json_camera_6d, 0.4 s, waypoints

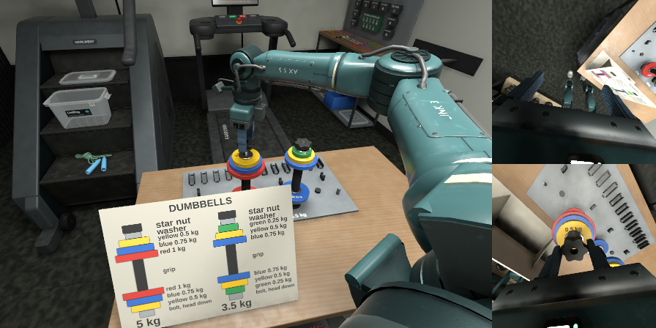R 0 -60 662, -1 78 63, 33 -59 74, 48. L -451 -15 277, 0 78 63, 81 -37 46, 110. Base. Head -36 39. Camera 657, 0 -78 -63
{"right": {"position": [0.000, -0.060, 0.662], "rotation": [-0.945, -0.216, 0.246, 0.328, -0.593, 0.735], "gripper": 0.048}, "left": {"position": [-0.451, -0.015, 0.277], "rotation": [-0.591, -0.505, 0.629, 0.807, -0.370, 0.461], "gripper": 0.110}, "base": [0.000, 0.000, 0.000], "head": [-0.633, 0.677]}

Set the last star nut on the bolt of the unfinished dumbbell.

{"right": {"position": [0.000, -0.055, 0.666], "rotation": [-0.945, -0.205, 0.256, 0.328, -0.590, 0.737], "gripper": 0.038}, "left": {"position": [-0.451, -0.015, 0.277], "rotation": [-0.591, -0.505, 0.629, 0.807, -0.370, 0.461], "gripper": 0.110}, "base": [0.000, 0.000, 0.000], "head": [-0.639, 0.677]}
